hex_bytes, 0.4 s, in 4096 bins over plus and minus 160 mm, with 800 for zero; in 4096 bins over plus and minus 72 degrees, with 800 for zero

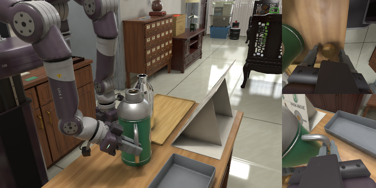R -28 455 600, 80 58 18, 20 3 -98, 13. L -142 528 791, 0 100 0, -73 0 68, 67. Base. Camera 565, -1 40 91, 100 3 0

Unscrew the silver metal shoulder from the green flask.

800800800800800800FFF7FE8044B08078098DA40A800800800
